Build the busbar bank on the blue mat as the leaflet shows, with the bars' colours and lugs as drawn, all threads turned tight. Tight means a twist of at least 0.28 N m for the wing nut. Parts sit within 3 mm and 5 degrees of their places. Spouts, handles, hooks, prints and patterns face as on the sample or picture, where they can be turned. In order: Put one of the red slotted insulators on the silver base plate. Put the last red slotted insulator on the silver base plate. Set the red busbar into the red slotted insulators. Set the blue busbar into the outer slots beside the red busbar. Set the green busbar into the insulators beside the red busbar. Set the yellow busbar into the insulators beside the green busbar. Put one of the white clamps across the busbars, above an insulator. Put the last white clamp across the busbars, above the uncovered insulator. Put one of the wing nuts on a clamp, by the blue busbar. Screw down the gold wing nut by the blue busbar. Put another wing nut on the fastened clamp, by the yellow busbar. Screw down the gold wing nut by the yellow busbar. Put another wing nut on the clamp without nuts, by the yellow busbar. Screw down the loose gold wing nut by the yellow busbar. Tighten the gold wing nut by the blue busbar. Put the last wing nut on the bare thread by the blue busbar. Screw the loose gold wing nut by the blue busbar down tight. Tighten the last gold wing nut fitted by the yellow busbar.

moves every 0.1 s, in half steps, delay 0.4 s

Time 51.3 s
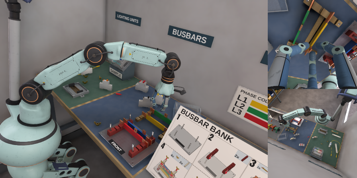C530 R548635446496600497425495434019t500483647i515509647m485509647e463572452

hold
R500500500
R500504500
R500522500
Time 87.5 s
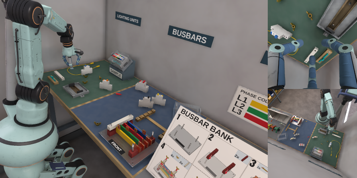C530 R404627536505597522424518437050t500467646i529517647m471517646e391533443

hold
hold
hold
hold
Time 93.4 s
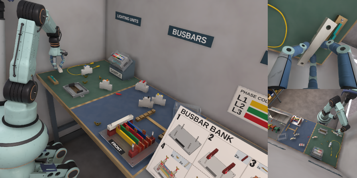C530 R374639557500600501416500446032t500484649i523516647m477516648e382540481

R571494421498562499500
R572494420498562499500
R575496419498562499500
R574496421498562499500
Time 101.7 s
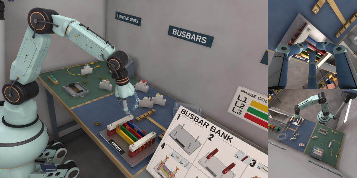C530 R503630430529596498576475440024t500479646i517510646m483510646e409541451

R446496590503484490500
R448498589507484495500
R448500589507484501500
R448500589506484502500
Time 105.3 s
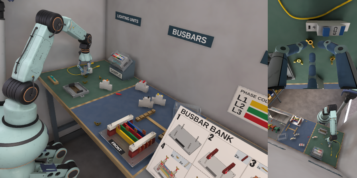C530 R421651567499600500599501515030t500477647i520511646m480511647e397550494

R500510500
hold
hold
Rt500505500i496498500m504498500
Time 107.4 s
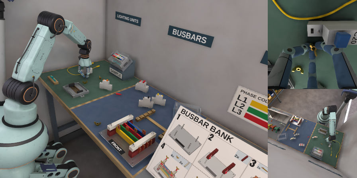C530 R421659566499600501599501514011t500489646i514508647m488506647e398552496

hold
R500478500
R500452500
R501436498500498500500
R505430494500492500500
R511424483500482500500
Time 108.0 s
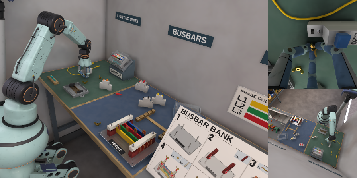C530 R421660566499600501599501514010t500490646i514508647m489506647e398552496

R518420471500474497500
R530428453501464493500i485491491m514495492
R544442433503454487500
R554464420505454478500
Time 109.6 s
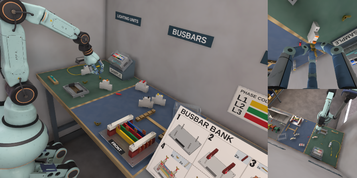C530 R454628516534590526536462585010t500490646i514508647m489507646e374533450

R560500412470462486500
R560504412473462491500
R562504411474460500500m513495493
R562506411477458510500
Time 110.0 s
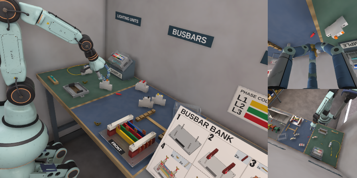C530 R467627497540589522504475597010t500491645i513508647m489507647e372533453

R563508409479458516500
R564508411479458519500t500509496m515495493
R562508414481456521500
R560508412481456521500
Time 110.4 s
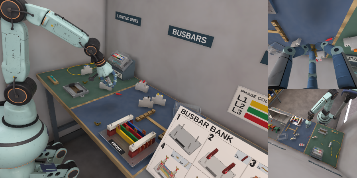C530 R480627477539591516474494596010t500491645i513508647m489507647e379534457

R560508412481458521500
R560512412481458521500
R556518421482460519500
R536528449487474513500
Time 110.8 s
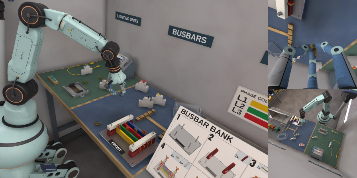C530 R494629458521597512444502583010t500491646i513508647m488508647e400538457

R517536475493488505500
R505522494497496500500i484492491
R501508498
R500500500
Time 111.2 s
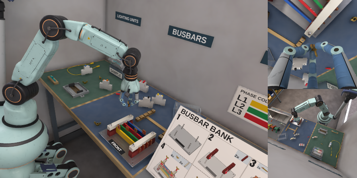C530 R506631439503600503420500560010t500491646i513508647m488508647e422548451

hold
hold
hold
R500502500502500501500t499509495i483493491m514494493
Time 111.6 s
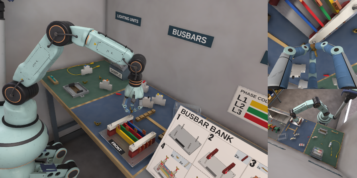C530 R509636435500600500417500555010t500491646i513508647m488508647e427552450

R500506500504500501500
R500508497506500502500
R500510497507500503500
R500510497507500503500
R498510499t499508496i484491491m515496493
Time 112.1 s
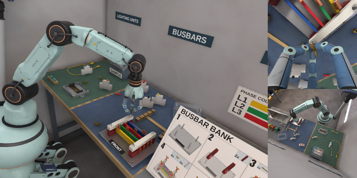C530 R508636435500600500417500556010t500491646i513509647m488508647e427552449

R500510500502500501500
R500510500
R500510500t499508496m516496492
R502508501
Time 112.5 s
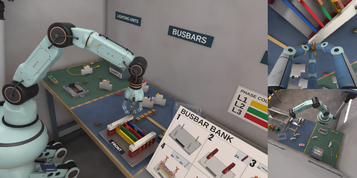C530 R508638435498600505417495555010t500491645i512510647m488507647e429553448

R502506501
Rt499508496m514496493
R500500500
R502500501
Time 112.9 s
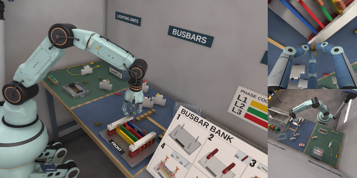C530 R508641435497600506417494555010t500491645i513509647m488508647e429554448

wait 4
R500500503500508500500
R500500500500548500500
R498500499500588500500t499508496i483491490m515495492
R496500499498608499500t499507496m515493492
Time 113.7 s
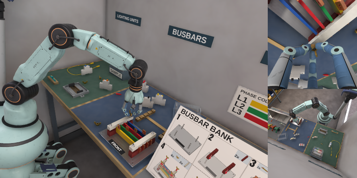C530 R508641435497600506417494555010t500491645i513509647m489508647e430554448

R496500499498612499500
R496502499500610500500t499508496i481494490
R496500502500610500500
R496500502499612502500t499508496i481495490m513493493
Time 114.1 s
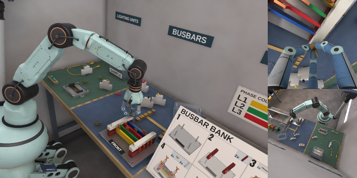C530 R508641434498600507433494574010t500491645i514508647m489509647e429553448

R495500503499612502500
R496500505498612499500
R498500506498610499500t499509495m513495493
R498500506500612500500t499509496
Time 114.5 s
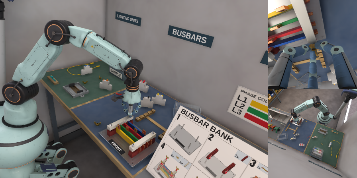C530 R507641434504600504521495598010t500490646i514507646m489509647e425550449

R499500507500610500500
R501500508498612499500
R502500507498604499500t499508496
R502500504500564500500t499508496
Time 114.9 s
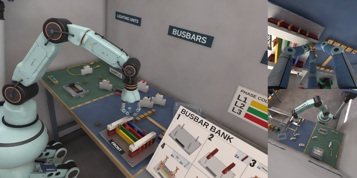C530 R506641434506600499587496548010t500490646i513508646m488508647e423549450

Rt499508496
R502500501500504500500t499508496
Rt499508496m515495493
Rt499508496i484493491
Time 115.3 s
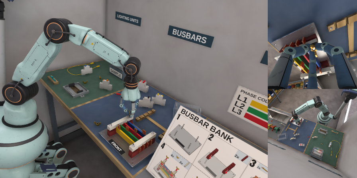C530 R506641435503600494595495469010t500491646i512509646m487508648e424550451

Rt499506497i488495494m511496495
Rt500502499i496498498m504499498
Rt500499500i501501500m499501500
Rt500497500i503502500m497502500
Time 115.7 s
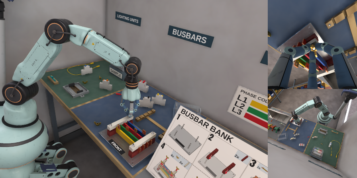C530 R506641436502600494591495459011t500491646i512509646m487508648e424550452

Rt500495500i504502500m496503500
Rt500487500i509504500m492505499
Rt500485500i506502500
Rt500491500i503500500m494504498
Rt500498500m499500499
Rm501499500
hold
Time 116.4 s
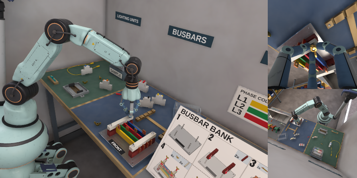C530 R506641436502600494591495459021t500485646i517511646m483510647e424550452

hold
R500498500m501499500
R500482500
R503466497
R520462485499500492500
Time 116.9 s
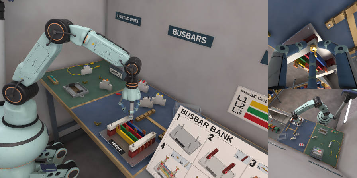C530 R506641436502600494591495460031t500477646i520512646m479512646e424550452

R537466473495498483500
R549470465495498478500
R554476461494500475500
R545482467495500481500
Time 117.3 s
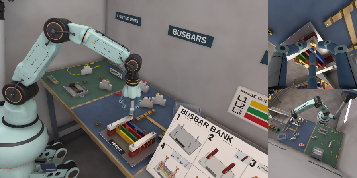C530 R507636435503600494591495460030t500477646i520512646m480512646e424549451

R529488480496500486500
R513494490
hold
R501500498
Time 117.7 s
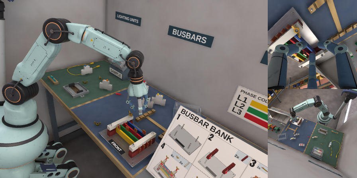C530 R518630427519598491589479461030t500477646i520512646m480511646e424549449

hold
Rt500494500i505503500m495503500
Rt500482500i516509500m485509500
Rt500472500i525514500m475515500
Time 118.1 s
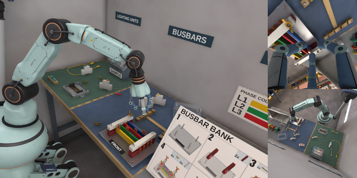C530 R521629425523597489588474461030t500477646i520512646m480511646e424550449

Rt500465500i532518500m469518500
Rt500462500i534520500m466520500
Rt500471500i529517499m471517499
Rt500482500
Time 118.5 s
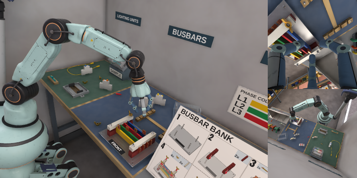C530 R521629425523597489588474461050t500466646i528516647m472516647e424550449

hold
Rt500496500
hold
hold
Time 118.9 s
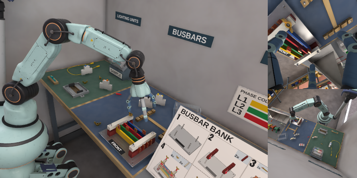C530 R521629425523597489588474461137t500423647i566538647m434538647e424550449

R500512500
R500526500
R500530500
R499524502
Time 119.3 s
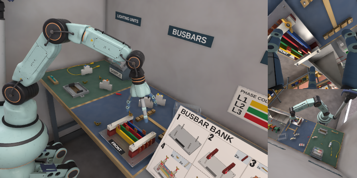C530 R521629425523597489588474461142t500418647i570541646m429541646e424550449

R496514512
R495506522
R503502525
R512500523
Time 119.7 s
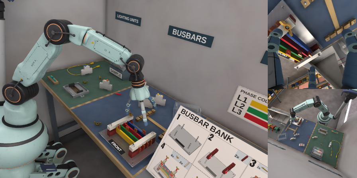C530 R521634425523597489588474461142t500417647i570541646m429541646e425550449

R522500518
R524500514t500501500
R527502509
R527500499t500502500
